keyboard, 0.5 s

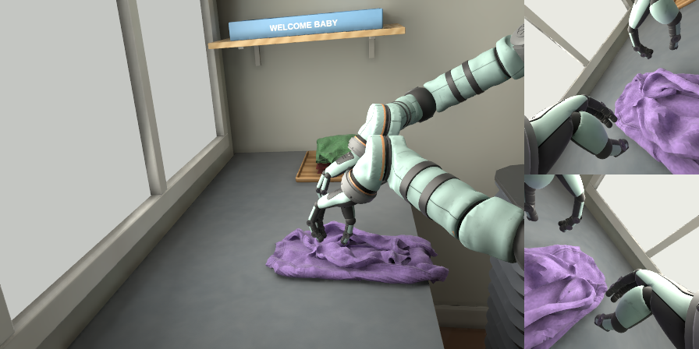R 135 414 981, -6 100 0, -100 -6 -2, 32, tips 12 17 105, 18 62 105, 3 61 106. L 100 414 809, -4 100 3, 85 5 -53, 31, tips 13 -18 104, 18 -62 105, 3 -61 105. Base. Camera 1290, -3 32 95, 100 9 0

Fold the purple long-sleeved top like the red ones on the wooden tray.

R> a59 f16 w15 q2 j1 x1 L> a60 f16 w6 i1 q6 j1
